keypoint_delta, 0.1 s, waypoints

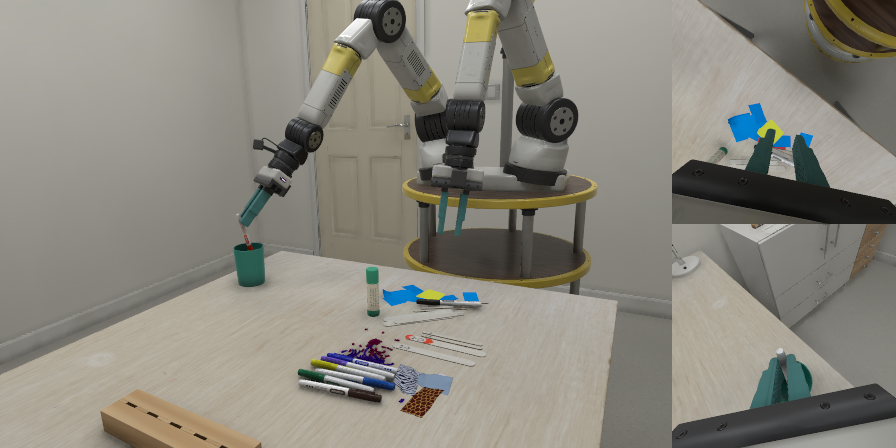R -237 260 1137, -59 75 -31, -47 0 89, 11. L 249 289 1066, -17 97 -16, 98 15 -15, 27. Camera 424, -1 24 97, 100 5 0

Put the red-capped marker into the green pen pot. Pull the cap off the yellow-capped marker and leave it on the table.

R499541500497502510507502491 L500500500
